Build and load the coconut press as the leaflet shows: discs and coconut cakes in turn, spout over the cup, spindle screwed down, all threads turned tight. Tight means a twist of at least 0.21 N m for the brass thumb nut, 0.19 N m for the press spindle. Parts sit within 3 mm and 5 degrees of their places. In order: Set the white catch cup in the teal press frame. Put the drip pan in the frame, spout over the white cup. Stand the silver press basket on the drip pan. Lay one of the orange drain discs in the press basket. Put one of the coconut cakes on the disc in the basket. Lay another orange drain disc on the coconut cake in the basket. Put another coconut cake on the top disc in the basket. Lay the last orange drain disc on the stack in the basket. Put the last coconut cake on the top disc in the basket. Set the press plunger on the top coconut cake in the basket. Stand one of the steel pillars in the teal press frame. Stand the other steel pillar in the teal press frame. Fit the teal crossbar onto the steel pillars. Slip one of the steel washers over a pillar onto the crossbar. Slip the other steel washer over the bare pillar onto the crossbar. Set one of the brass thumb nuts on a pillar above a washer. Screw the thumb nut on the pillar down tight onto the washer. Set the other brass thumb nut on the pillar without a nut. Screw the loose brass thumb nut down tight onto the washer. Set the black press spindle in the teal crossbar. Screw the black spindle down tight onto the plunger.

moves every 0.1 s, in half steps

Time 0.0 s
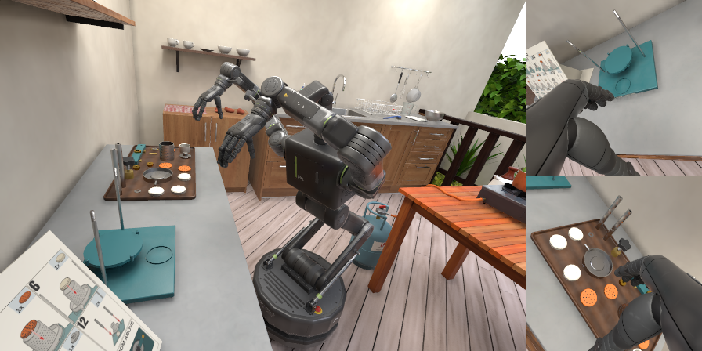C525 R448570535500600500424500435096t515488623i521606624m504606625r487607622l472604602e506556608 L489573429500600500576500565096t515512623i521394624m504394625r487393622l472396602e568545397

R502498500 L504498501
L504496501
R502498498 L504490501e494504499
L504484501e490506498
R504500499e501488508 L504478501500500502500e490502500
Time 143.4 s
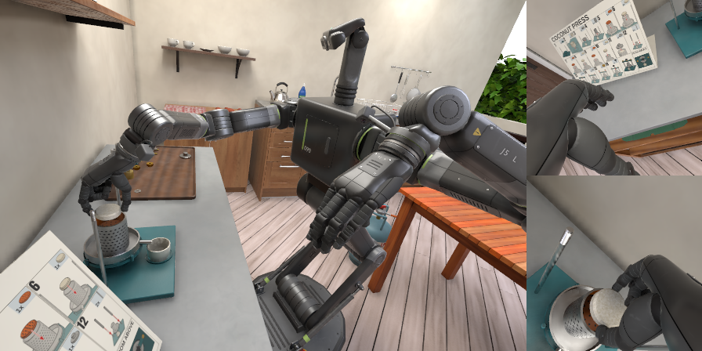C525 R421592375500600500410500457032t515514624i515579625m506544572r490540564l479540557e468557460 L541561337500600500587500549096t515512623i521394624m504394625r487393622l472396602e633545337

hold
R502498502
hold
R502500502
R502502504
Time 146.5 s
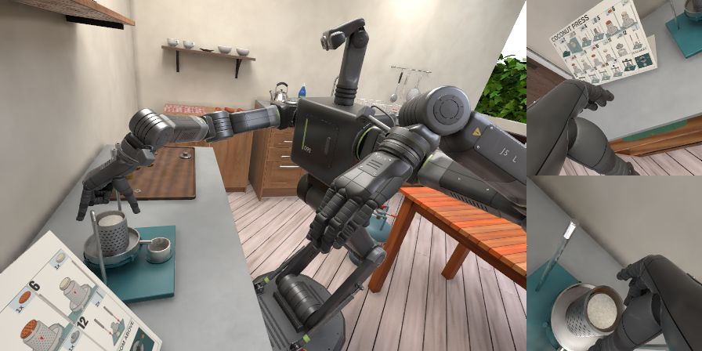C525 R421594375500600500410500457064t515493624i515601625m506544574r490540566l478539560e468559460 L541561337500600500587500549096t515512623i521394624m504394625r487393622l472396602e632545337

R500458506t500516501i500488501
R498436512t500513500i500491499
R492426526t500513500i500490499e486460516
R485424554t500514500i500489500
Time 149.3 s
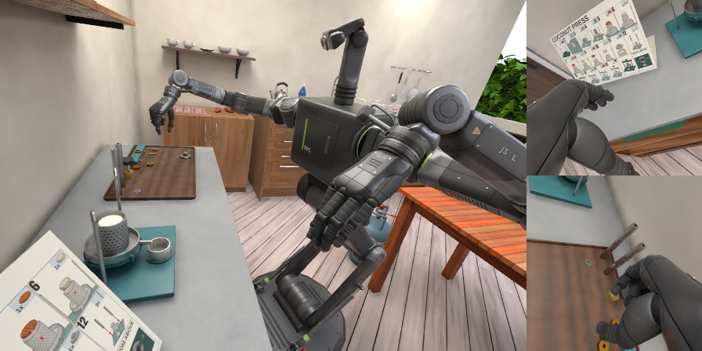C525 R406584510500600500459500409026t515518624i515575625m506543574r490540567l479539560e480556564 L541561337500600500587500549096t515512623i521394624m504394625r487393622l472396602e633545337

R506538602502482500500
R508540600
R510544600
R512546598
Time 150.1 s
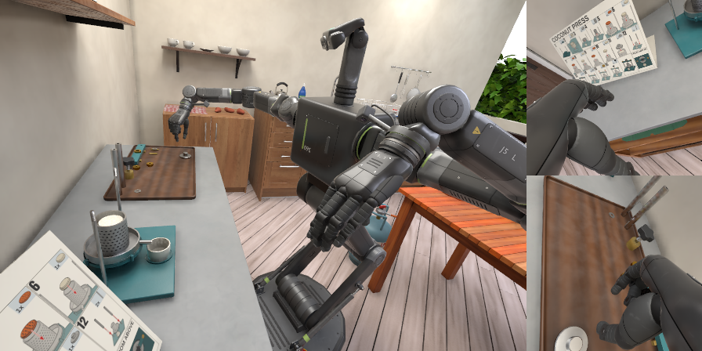C525 R411605554500600500466500406026t515518624i515575625m506543574r490540567l479539560e491548573 L541561337500600500587500549096t515512623i521394624m504394625r487393622l472396602e633545337

R515564572
R511560550
R506552528
R502534510
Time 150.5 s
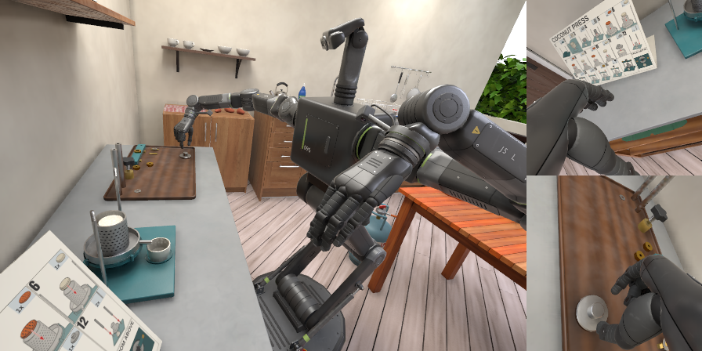C525 R413618564500600500466500406026t515518624i515575625m506543574r490540567l479539560e490551572 L541561338500600500587500549096t515512623i521394624m504394625r487393622l472396602e633545337

R500518500
hold
R500500498
hold
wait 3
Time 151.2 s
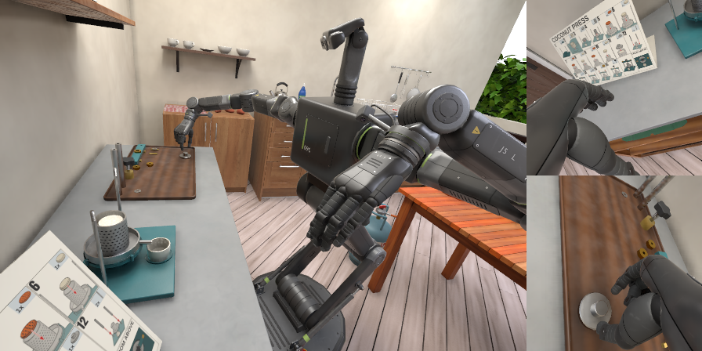C525 R413619564500600500466500406026t515518624i515575625m506543574r490540567l479539560e490552572 L541561338500600500587500549096t515512623i521394624m504394625r487393622l472396602e633545337

R500498494
R498498492
hold
hold
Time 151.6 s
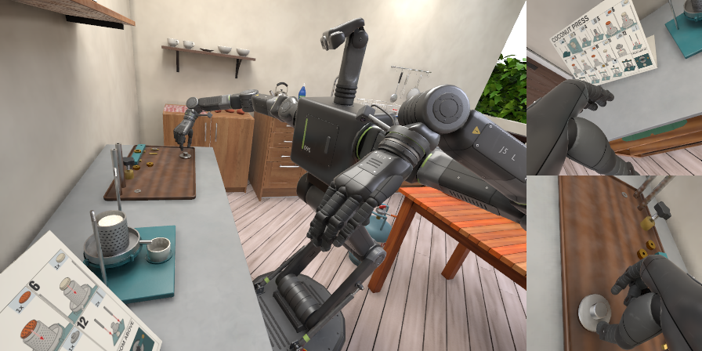C525 R413619563500600500466500406026t515518624i515575625m506543574r490540567l479539560e490552572 L541561337500600500587500549096t515512623i521394624m504394625r487393622l472396602e633545337

hold
R500508498
R500520498500498500500
R500530498
R498530498
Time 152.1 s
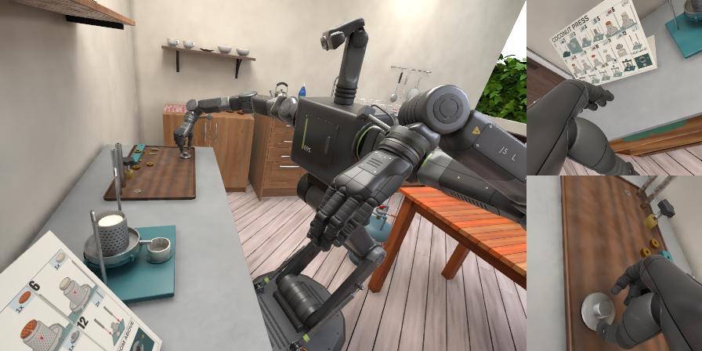C525 R413623563500600500467500406026t515518624i515575625m506543574r490540567l479539560e489554571 L541561337500600500587500549096t515512623i521394624m504394625r487393622l472396602e633545337

R500522498
R500512498
R500504498500500500500
hold
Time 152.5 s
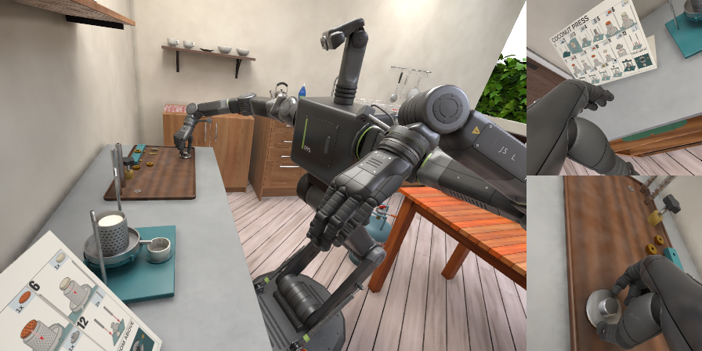C525 R413627563500600500467500406026t515518624i515575625m506543574r490540567l479539560e488556570 L541561337500600500587500549096t515512623i521394624m504394625r487393622l472396602e633545337

hold
Rt500504500i500498500
Rt500506500i500496500
Ri500496500
Rt500505500i500496500
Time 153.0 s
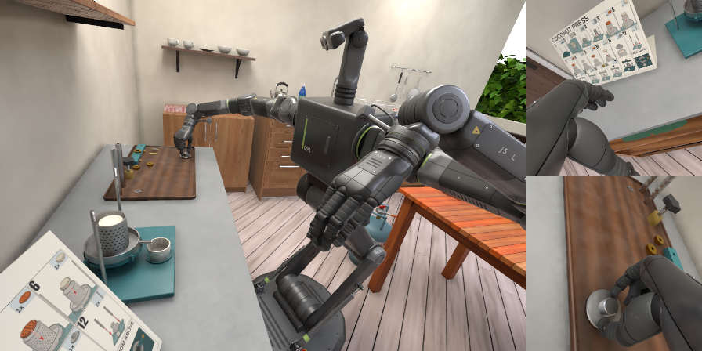C525 R413627563500600500467500406019t515523624i515571625m506543574r490540567l479539560e488556570 L541561337500600500587500549096t515512623i521394624m504394625r487393622l472396602e633545337

Rt500504500i500496500
Rt500504500i500496500
Rt500504500i500496500
Rt500504500i500496500
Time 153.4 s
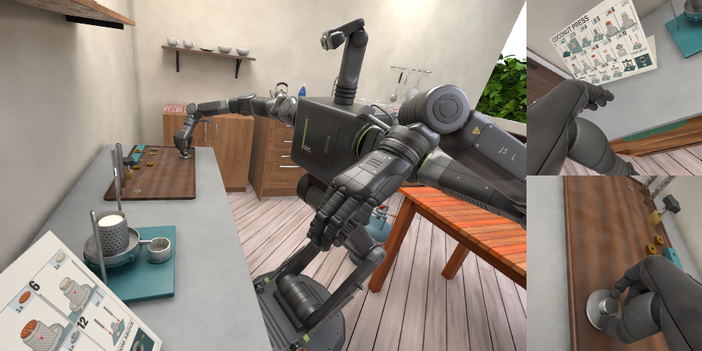C525 R413627563500600500467500406012t515528624i516567625m506543574r490540567l479539560e488556570 L541561337500600500587500549096t515512623i521394624m504394625r487393622l472396602e633545337

Rt500504500i500496500
Rt500499500i500495500
Rt500503499i500497499r500500499
Rt500507498i500494498m500500498r500500498l500500498
Rt501513497i501491497m500500497r500500497l500500497
Rt501512497m500500497r500500497
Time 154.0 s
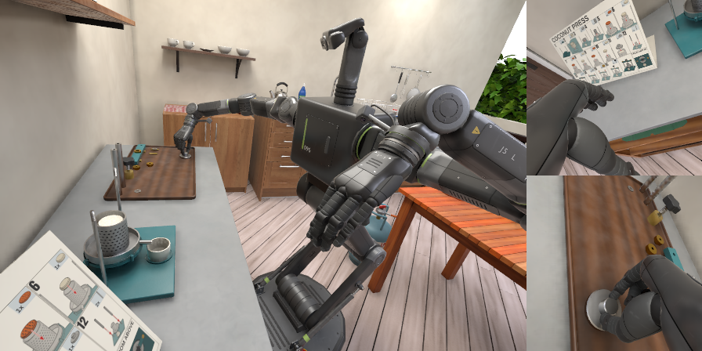C525 R413627563500600500467500406009t515530624i515564625m506544573r490540565l479539558e488556570 L541561337500600500587500549096t515512623i521394624m504394625r487393622l472396602e633545337

Rt501512497i502490497m500500497r500500497l501500497
Ri502489497m500500497r500500497
Rm500500497r500500497l501501498
Rm500500497r500500497l500500498
hold
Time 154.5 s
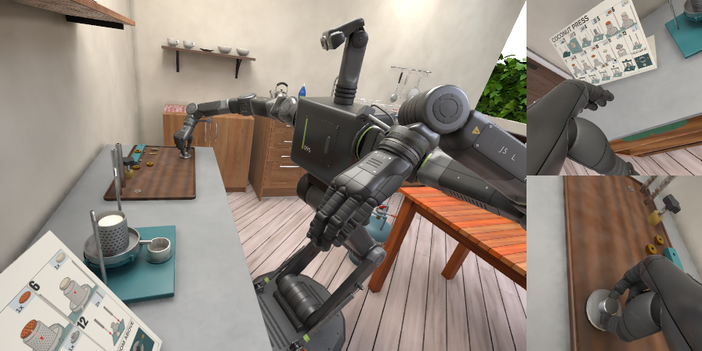C525 R413627563500600500467500406009t515530624i516564625m507544569r490540561l479539555e488556570 L541561337500600500587500549096t515512623i521394624m504394625r487393622l472396602e633545337

R500496498m500500497r500501497l500500498
R500484498
R500470494m500500497
R500462480r499501499l500501499
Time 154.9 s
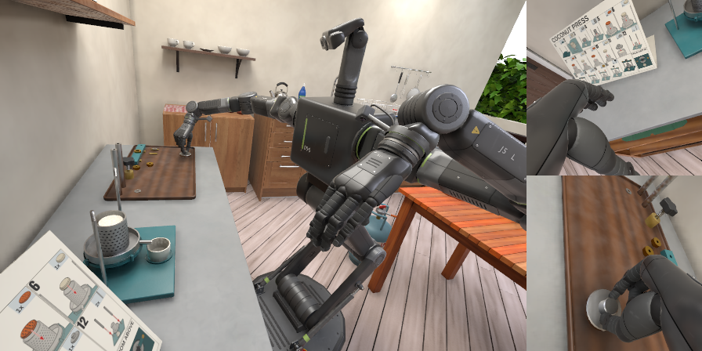C525 R413623562500600500467500406009t515530624i516564625m507544565r491541557l479540552e489555571 L541561338500600500587500549096t515512623i521394624m504394625r487393622l472396602e633545337

R501462462500502500500
R503456436500504500500m500501498r499501499l500501499
R505450416500506500500
R504448402500506500500
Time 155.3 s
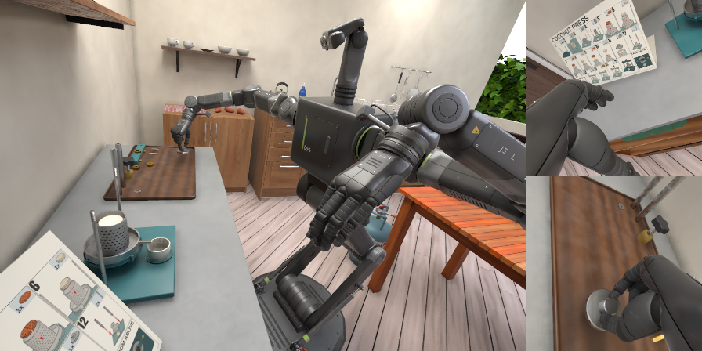C525 R414614548500600501464501407009t515530624i516564625m507545562r490542557l478541551e492547574 L541561338500600500587500549096t515512623i521394624m504394625r487393622l472396602e633545337

R504448398498506500500r500502499l500501499
R504448396498506500500
R502446396500508500500
R502448396500508500500
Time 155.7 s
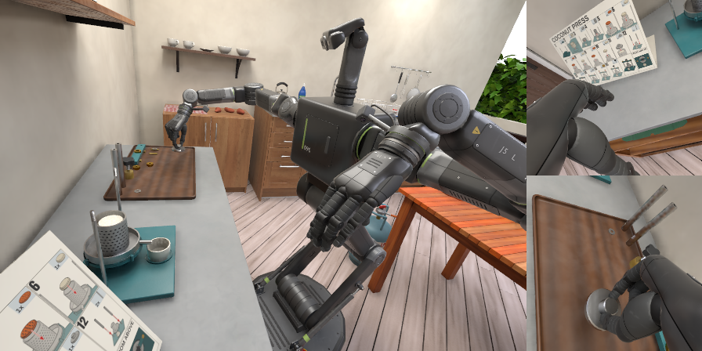C525 R415604527500600501459501409009t515530624i516564625m507545562r490543556l478542550e493544574 L541561337500600500587500549096t515512623i521394624m504394625r487393622l472396602e633545337

R504450396498508500500
R504450394498508500500
R504452394500508500500e466544477
R502452394500508500500e457546467
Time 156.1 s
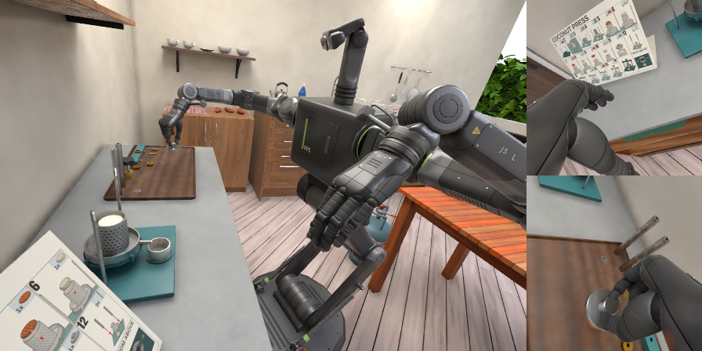C525 R416594505500600500455500411009t515530624i516564625m507545562r490543556l478542550e489551571 L541561337500600500587500549096t515512623i521394624m504394625r487393622l472396602e633545337

R502452394498506500500
R504454392498506500500
R504454392500508500500
R504456392500508500500
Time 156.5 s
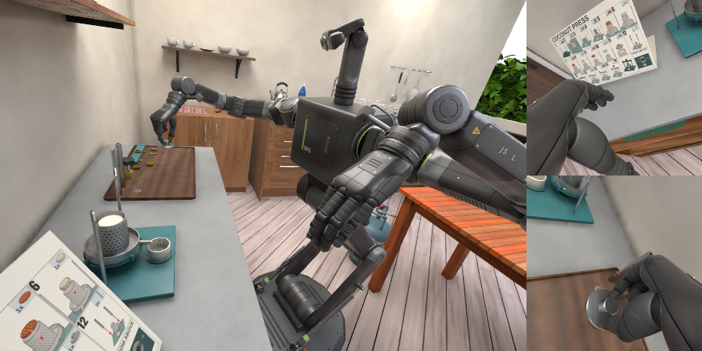C525 R416584483500600500450500413009t515530624i516564625m507545562r490543556l478542550e477560560 L541561337500600500587500549096t515512623i521394624m504394625r487393622l472396602e633545337

R504458394500508500500
R506458394500506500500
R506458396500506500500
R504460392500506500500
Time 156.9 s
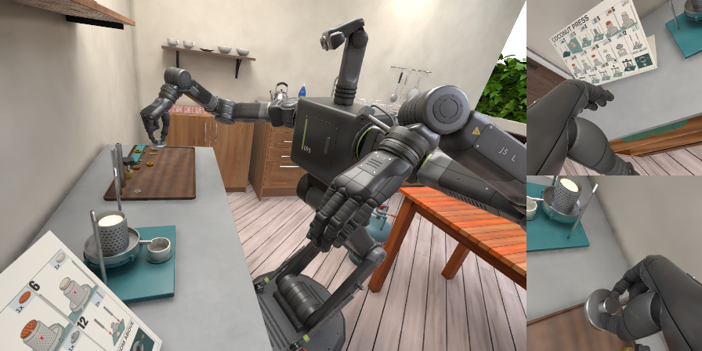C525 R417576460501600500446500416009t515530624i516564625m507545562r490543556l478542550e465564543 L541561337500600500587500549096t515512623i521394624m504394625r487393622l472396602e633545337

R504460392500506500500
R504462394
R506464392
R506468392
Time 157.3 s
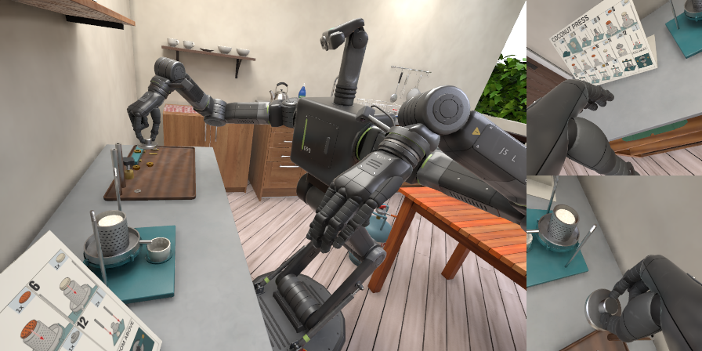C525 R418568437501600500444501417009t515530624i516564625m507545562r490543556l478542550e457561522 L540561337500600500587500549096t515512623i521394624m504394625r487393622l472396602e633545337

R506470390
R506472390500502502500e490468402
R506476390e496466404
R506480392
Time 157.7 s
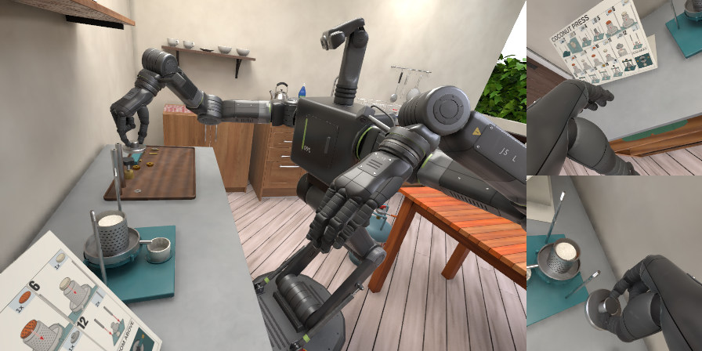C525 R419564413501600501443501417009t515530624i516564625m507545562r490543556l478542550e455554500 L541562337500600500587500549096t515512623i521394624m504394625r487393622l472396602e633545337

R506490392
R504496390
R504508392
R504528398
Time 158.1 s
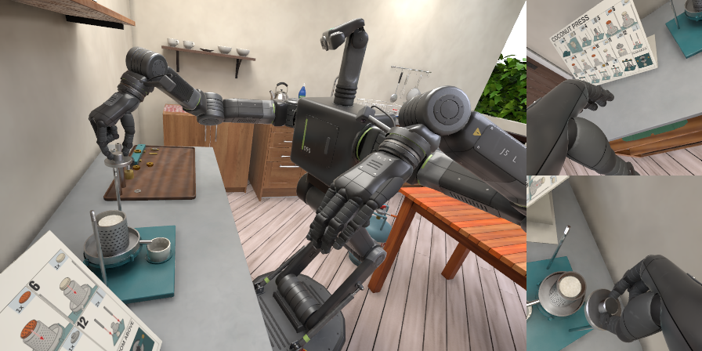C525 R420564390501600501443501418009t515530624i516564625m507545562r490543556l478542550e458549478 L541561337500600500587500549096t515512623i521394624m504394625r487393622l472396602e633545337

R504548406
R503572426
R501586450
R500584476
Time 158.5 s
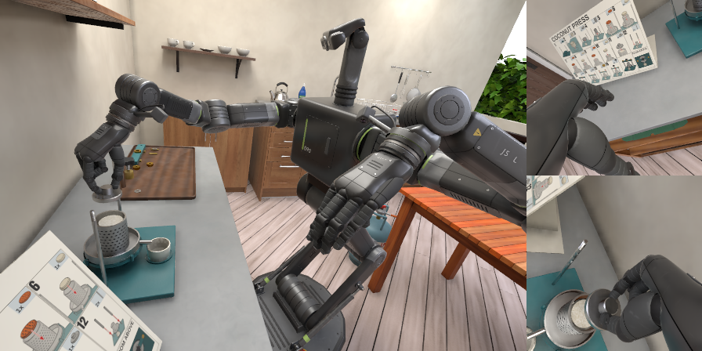C525 R421580375501600501443501418009t515530624i516564625m507545562r490543556l478542550e465552464 L541561337500600500587500549096t515512623i521394624m504394625r487393622l472396602e632545336

R500570492
R500546500
R500524504498500500500
R500508504
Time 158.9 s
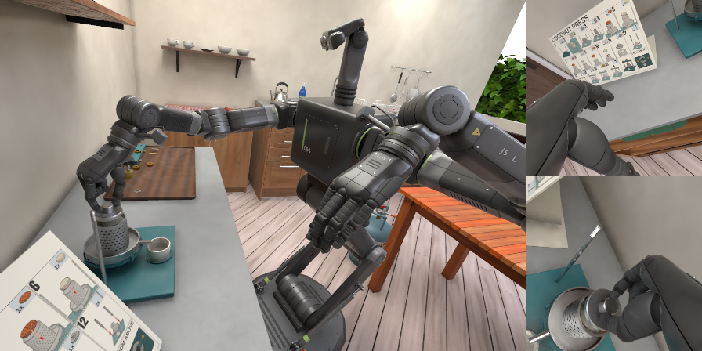C525 R421589374500600500443500418009t515530624i516564625m507545562r490543556l478542550e465558464 L540561337500600500587500549096t515512623i521394624m504394625r487393622l472396602e632545337

hold
hold
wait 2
R502496504
R502496508e496494506
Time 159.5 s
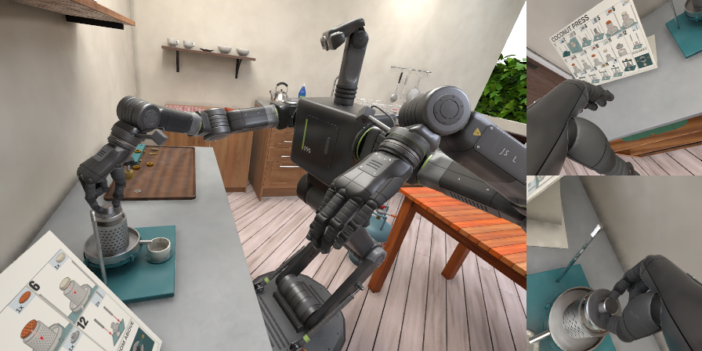C525 R421589375500600500444500417009t515530624i516564625m507545562r490543556l478542550e465559465 L541561337500600500587500549096t515512623i521394624m504394625r487393622l472396602e633545337

R502496508
hold
hold
hold
R500500502
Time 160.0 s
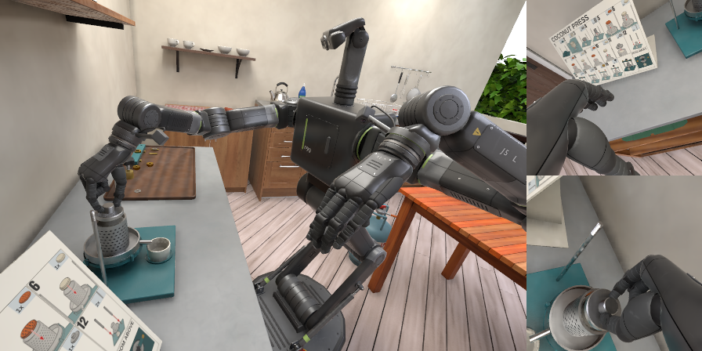C525 R421589375500600500443500418009t515530624i516564625m507545562r490543556l478542550e465558466 L541561337500600500587500549096t515512623i521394624m504394625r487393622l472396602e633545337

R500504502
R502504502502500500500
R502504502
R500508502
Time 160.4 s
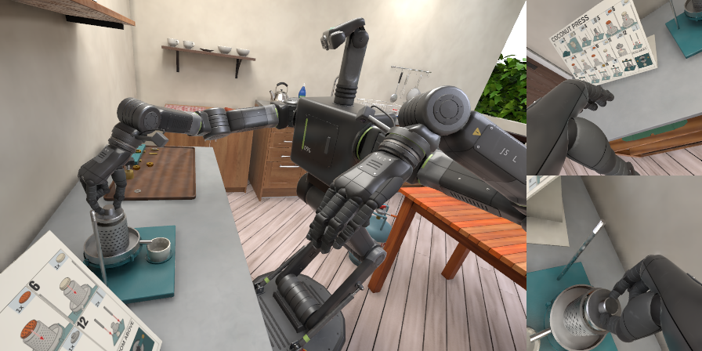C525 R421590375500600501444501417009t515530624i516564625m507545562r490543556l478542550e465558465 L541561337500600500587500549096t515512623i521394624m504394625r487393622l472396602e633545337

R500514504
R502512504
R502508504
hold
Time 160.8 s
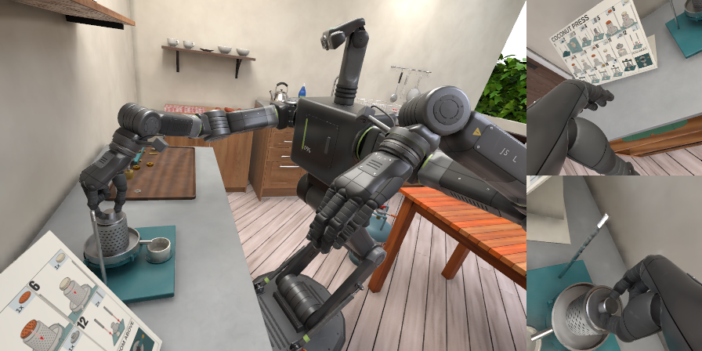C525 R421593375501600501444501417009t515530624i516564625m507545562r490543556l478542550e465560465 L540561337500600500587500549096t515512623i521394624m504394625r487393622l472396602e633545337

R500498502
hold
hold
Rt501509498i501492498
Rt500503499i500497499
